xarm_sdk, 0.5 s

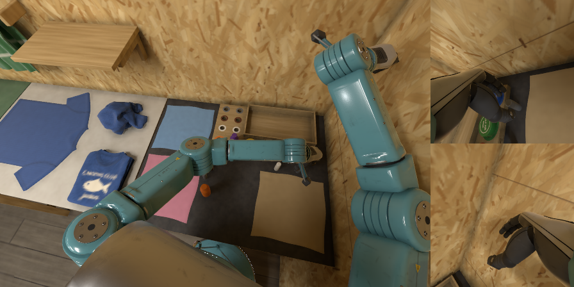R 715 -92 403, 49 -1 -87, 59 -73 34, 58, tips 15 10 124, 21 83 126, 4 83 126. L 578 -103 71, -1 0 -100, -84 54 0, 45, tips 15 -16 125, 21 -76 126, 4 -76 125. Base. Camera 189 11 781, 38 28 -88, 50 -86 -6
right.set_servo_cartesian([714.7, -91.6, 402.6, 158.7, -20.4, 46.7])
right.set_gripper_position(510)
right.move_thumb(15.0, 10.3, 124.4)
right.move_index(21.0, 82.8, 125.6)
right.move_middle(4.5, 83.0, 125.6)
left.set_servo_cartesian([578.5, -102.8, 70.8, 179.8, -0.3, -122.7])
left.set_gripper_position(395)
left.move_thumb(15.2, -16.3, 124.6)
left.move_index(21.3, -76.0, 125.5)
left.move_middle(4.1, -75.8, 125.4)
base.move(0.0, 0.0, 0.0)

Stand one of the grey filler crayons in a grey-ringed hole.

right.set_gripper_position(514)
right.move_thumb(15.1, 10.4, 124.4)
right.move_index(21.0, 83.0, 125.6)
left.set_servo_cartesian([577.1, -103.0, 50.8, 179.8, 0.2, -123.2])
left.set_gripper_position(322)
left.move_thumb(15.3, -20.8, 124.2)
left.move_index(21.3, -73.4, 125.0)
left.move_middle(4.1, -75.0, 124.9)
base.move(-0.2, 0.2, 0.0)
